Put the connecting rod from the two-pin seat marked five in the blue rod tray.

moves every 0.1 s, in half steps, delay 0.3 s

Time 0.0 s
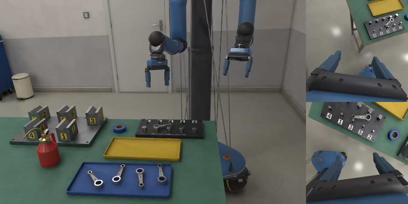C523 R498612556497597478411487456094e533577638 L590600544470583453420505560094e633576643

hold
B500499501
B499496503
B497492506
B495488509
B494485512
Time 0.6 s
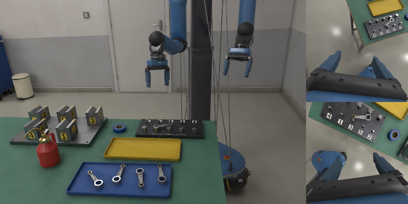C523 R498612556497597478411487456094e533577638 L591600544470583453420505560094e633576643

B493481515
B492478517
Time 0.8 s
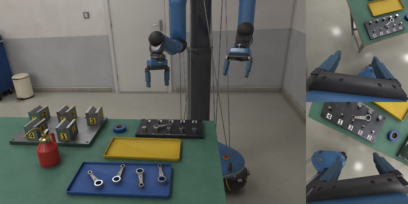C523 R497612555497597478412487455094e531577638 L590600544470583453419504559094e631576643

B491474520
B490471522
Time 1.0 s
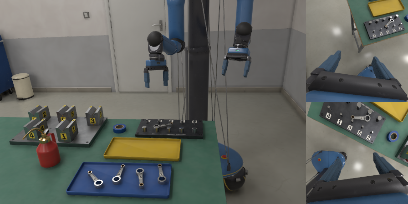C523 R496612555498597478412487453094e528577638 L589600545471583453418504557094e628576645

B489468525
B488466527
